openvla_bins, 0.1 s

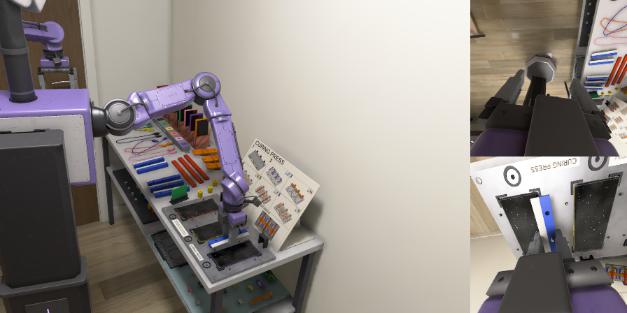R -20 277 1324, -9 87 48, -53 -45 72, 28. L -690 -264 1503, -9 87 48, 94 -8 32, 94. Base. Camera 923, 9 -87 -48

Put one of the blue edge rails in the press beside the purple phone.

128 131 130 129 127 129 2 128 128 128 128 128 128 255 128 128 128
